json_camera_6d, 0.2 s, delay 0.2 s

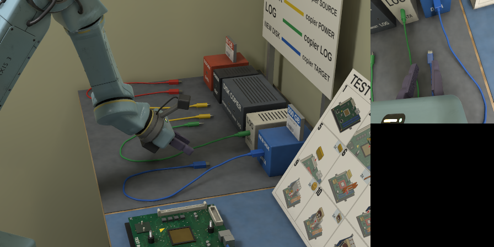R 3 54 1301, 76 48 44, 22 45 -86, 29. Camera 723, -1 -88 -47
{"arm": {"position": [0.003, 0.054, 1.301], "rotation": [0.612, -0.753, -0.241, 0.218, 0.454, -0.864], "gripper": 0.029}}

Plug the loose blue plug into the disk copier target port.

{"arm": {"position": [0.002, 0.057, 1.302], "rotation": [0.614, -0.751, -0.245, 0.210, 0.454, -0.866], "gripper": 0.029}}
